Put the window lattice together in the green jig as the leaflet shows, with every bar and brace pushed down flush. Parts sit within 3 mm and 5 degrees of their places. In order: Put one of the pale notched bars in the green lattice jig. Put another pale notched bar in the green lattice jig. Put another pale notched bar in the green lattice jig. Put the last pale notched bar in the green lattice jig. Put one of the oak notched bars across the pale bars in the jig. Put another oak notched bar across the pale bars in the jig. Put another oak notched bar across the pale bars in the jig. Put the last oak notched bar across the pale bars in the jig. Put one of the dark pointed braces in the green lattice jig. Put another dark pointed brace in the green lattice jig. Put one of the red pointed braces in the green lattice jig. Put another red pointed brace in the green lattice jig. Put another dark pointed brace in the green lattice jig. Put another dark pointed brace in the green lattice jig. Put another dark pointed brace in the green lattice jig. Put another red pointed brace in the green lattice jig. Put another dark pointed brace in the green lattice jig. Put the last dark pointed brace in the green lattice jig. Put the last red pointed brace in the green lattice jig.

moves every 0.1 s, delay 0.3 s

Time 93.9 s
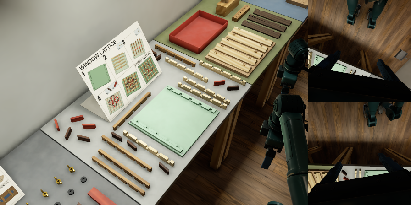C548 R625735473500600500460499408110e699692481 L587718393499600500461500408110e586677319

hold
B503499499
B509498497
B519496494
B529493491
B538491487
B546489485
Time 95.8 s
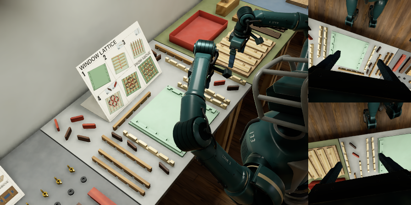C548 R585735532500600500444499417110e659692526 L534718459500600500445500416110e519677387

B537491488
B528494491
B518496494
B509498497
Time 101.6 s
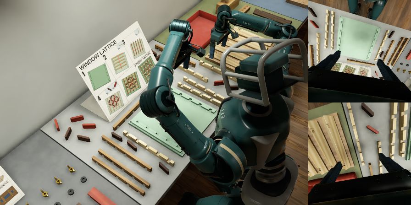C548 R577760571500600500438500421110e649725556 L520718482500600500441500419110e501677411

R512522491500500499460
R515533488500500499460
R515539487500500500460
R513537489500500500460
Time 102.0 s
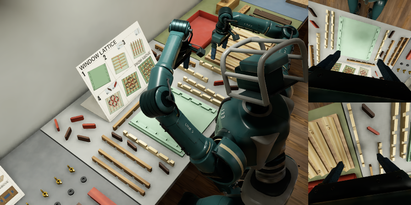C548 R580764569500600500438501421091e652728555 L520718482500600500441500419110e501677411

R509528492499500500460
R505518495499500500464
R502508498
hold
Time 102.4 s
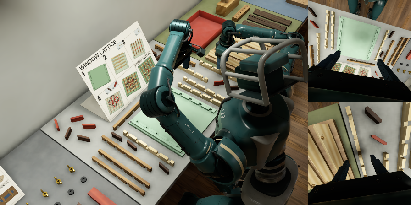C548 R585779565501600500438501421055e659734551 L520718482500600500441500419110e501677411

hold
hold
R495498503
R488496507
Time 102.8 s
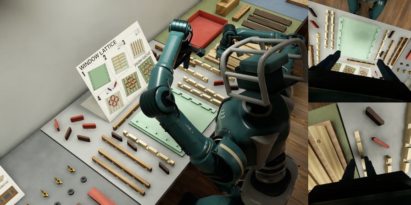C548 R586781564501600500438500421028e659734551 L520718482500600500441500419110e501677411

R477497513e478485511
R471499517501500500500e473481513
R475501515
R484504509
